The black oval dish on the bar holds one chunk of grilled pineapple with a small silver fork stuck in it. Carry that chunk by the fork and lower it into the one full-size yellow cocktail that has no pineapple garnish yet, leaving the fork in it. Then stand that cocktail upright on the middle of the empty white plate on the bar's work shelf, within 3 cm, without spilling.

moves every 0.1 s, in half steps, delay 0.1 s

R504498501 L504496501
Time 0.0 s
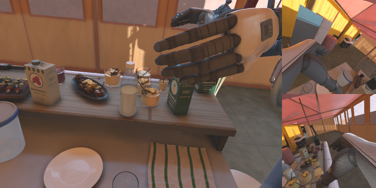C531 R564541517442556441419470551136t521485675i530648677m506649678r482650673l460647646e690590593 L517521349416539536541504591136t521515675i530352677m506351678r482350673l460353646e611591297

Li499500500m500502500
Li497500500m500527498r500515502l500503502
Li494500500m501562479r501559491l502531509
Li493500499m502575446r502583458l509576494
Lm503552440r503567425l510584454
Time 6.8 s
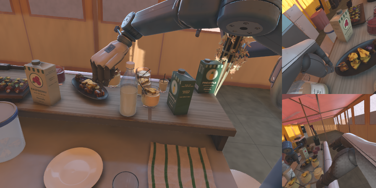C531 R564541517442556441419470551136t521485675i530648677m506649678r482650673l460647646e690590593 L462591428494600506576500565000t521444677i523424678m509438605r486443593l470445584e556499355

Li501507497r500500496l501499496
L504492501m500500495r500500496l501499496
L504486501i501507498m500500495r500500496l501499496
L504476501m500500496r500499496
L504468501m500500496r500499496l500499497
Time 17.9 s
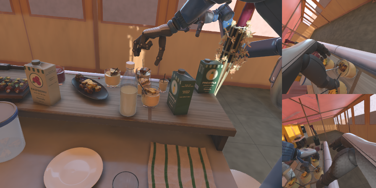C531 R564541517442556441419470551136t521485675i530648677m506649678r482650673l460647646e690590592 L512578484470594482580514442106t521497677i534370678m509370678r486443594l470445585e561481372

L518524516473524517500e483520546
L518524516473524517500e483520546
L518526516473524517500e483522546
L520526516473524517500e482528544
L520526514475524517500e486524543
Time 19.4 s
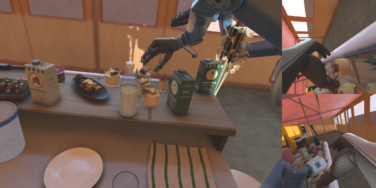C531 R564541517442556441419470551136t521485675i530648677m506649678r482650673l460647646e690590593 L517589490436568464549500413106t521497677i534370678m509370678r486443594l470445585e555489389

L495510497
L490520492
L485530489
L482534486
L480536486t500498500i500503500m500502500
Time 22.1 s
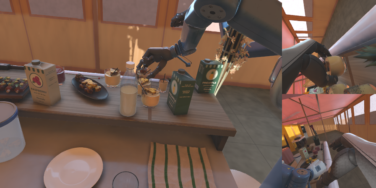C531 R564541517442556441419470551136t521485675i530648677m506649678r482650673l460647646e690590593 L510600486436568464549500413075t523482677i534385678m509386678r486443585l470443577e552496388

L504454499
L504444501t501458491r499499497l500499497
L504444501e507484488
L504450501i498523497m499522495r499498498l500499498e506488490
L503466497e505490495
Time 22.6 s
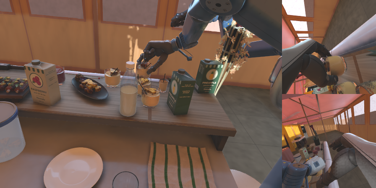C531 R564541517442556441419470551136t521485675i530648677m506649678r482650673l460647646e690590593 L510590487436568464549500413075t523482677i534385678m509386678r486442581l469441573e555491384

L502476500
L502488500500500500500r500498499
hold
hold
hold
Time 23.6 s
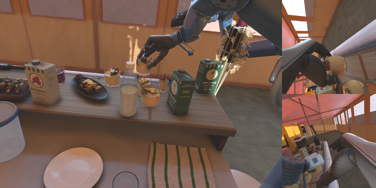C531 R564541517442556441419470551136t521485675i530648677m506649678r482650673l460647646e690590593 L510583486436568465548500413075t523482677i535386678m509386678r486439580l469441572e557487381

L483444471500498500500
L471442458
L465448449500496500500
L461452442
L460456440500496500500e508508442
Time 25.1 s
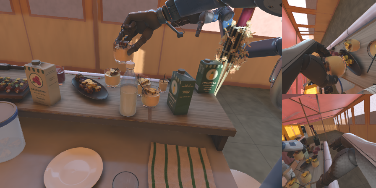C531 R564541517442556441419470551136t521485675i530648677m506649678r482650673l460647646e690590593 L481554446439569461554500416075t523482677i535386678m509386678r486439580l469441572e568489339

L464484431
L464490431498496500500
L465496428498496500500
L468502430
L470510429500496502500e507540461
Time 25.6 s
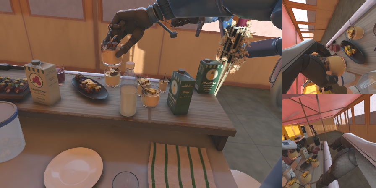C531 R564541517442556441419470551136t521485675i530648677m506649678r482650673l460647646e690590593 L471553429439568459556500417075t523482677i535386678m509386678r486439580l469441572e572496327

L472514429
L474520428500496500500
L476524430
L477530434498496500500
L480534435
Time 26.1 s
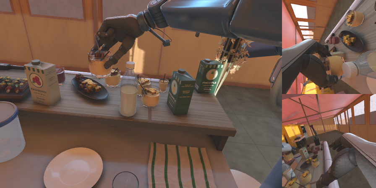C531 R564541517442556441419470551136t521485675i530648677m506649678r482650673l460647646e690590593 L462560409441569458558500419075t523482677i535386678m509386678r486439580l469441572e575507317

L482536436
L484538436500498502500
L484540436500496502500
L486544435
L487546439498498500500e509544479
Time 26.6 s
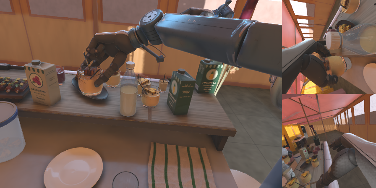C531 R564541517442556441419470551136t521485675i530648677m506649678r482650673l460647646e690590593 L457570394441568457560501420075t523482677i535386678m509386678r486439580l469441572e579519308

L487546439
L487546441500498500500
L487546441500496500500
L490548443
L490552445
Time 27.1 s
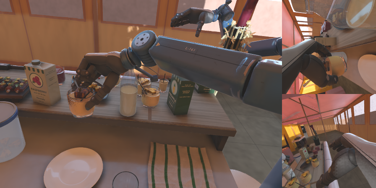C531 R564541517442556441419470551136t521485675i530648677m506649678r482650673l460647646e690590593 L453585378443569455562500421075t523482677i535386678m509386678r486439580l469441572e583530302

L489554447499498502500
L490556451
L491558455
L494564460500498500500
L496568468
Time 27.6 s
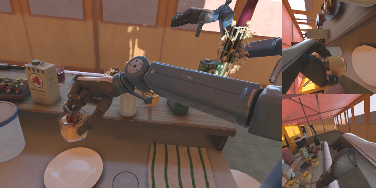C531 R564541517442556441419470551136t521485675i530648677m506649678r482650673l460647646e690590593 L449599366443568454562500422075t523482677i535386678m509386678r486439580l469441572e586536300

L498568476
L500570485
L504572493
L506572499e467482531
L504568501e464480536
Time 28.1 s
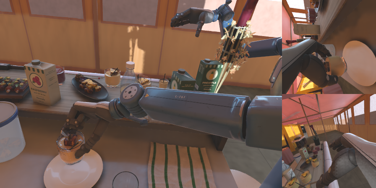C531 R564541517442556441419470551136t521485675i530648677m506649678r482650673l460647646e690590593 L448619362443568454563500423075t523482677i535386678m509386678r486439580l469441572e582534303

L504560501e462478538
L505546503e464478538
L506532500e471480532
L506520500e476488527
L506512500e479488524
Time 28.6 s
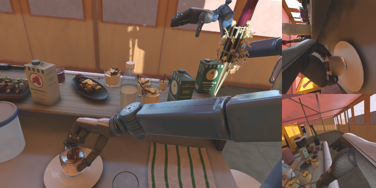C531 R564541517442556441419470551136t521485675i530648677m506649678r482650673l460647646e690590593 L448633361443568454563500422075t523482677i535386678m509386678r486439580l469441572e576531309

L506508500e479488524
L504506501e479490524
L502502501e483490521
L504500501e484494518
L504498499e489496513
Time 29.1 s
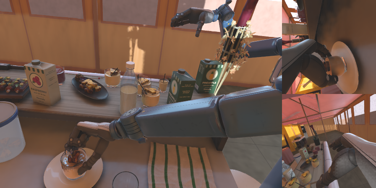C531 R564541517442556441419470551136t521485675i530648677m506649678r482650673l460647646e690590593 L448637362443568454563500422075t523482677i535386678m509386678r486439580l469441572e574529312

Lt501470496i498514499m499514497r500501502l501501502e489496513
Lt500494500i499499500m499499499r500505505l501502508
Lt499511500i499488500m500488500r500503512l501502507
Lt499514500i500487500m500487500r500502510l500501504
Lt500515499i500489500m500489500l501502504
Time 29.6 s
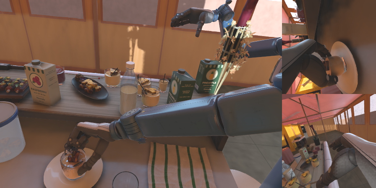C531 R564541517442556441419470551136t521485675i530648677m506649678r482650673l460647646e690590593 L448637362443568454563500422087t521487677i534378678m509378678r486443589l470443579e574529312

Lt500506500i500497500m500496500r500500503l501502504
Lt500501500m500500499
Lt500498500m500501500l500500502
Ll500499502
hold
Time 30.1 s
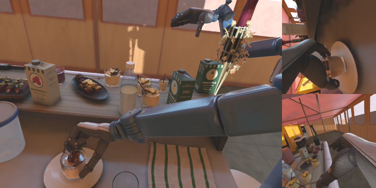C531 R564541517442556441419470551136t521485675i530648677m506649678r482650673l460647646e690590593 L448637362443568454563500422102t521495677i534372678m509372678r486443594l470445584e574529312

hold
hold
L509486502t500502500i500499500m500498500
L514474507t500506500i500495500m500495500
L522454515t500507500i500494500m500494500
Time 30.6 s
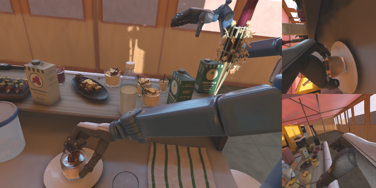C531 R564541517442556441419470551136t521485675i530648677m506649678r482650673l460647646e690590593 L448636362443568454563500422104t521496677i534371678m509371678r486443594l470444585e575529311

L530442521
L531430523m500498500
L530428521
L530416521e530518470
L533406523e537556460
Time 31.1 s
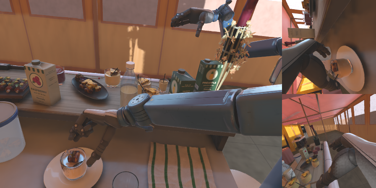C531 R564541517442556440419470551136t521485675i530648677m506649678r482650673l460647646e690590593 L455622367443568454563501422115t521502676i534366678m509366678r486443594l470444585e583530303

L534406520
L531414515
L523434511
L517456508
L509478502
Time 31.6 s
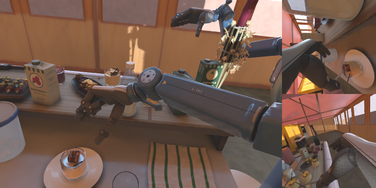C531 R564541517442556441419470551136t521485675i530648677m506649678r482650673l460647646e690590593 L461603372443568455563501422115t521502676i534366678m509365678r486443594l470444585e590545297

L506490500
hold
hold
hold
hold
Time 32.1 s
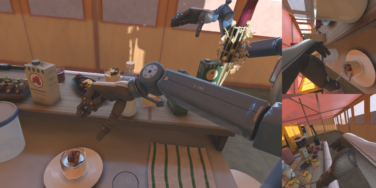C531 R564541517442556441419470551136t521485675i530648677m506649678r482650673l460647646e690590593 L461601372443568454563500422115t521502676i534366678m509365678r486443594l470444585e590545297

hold
hold
hold
hold
hold
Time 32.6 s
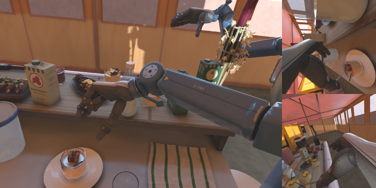C531 R564541517442556441419470551136t521485675i530648677m506649678r482650673l460647646e690590593 L461601372443568454563500422115t521502676i534366678m509365678r486443594l470444585e590544297

hold
hold
hold
hold
hold
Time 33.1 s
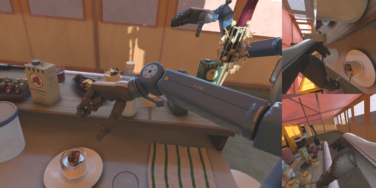C531 R564541517442556441419470551136t521485675i530648677m506649678r482650673l460647646e690590593 L461601372443568454563500422115t521502676i534366678m509365678r486443594l470444585e590544297

done
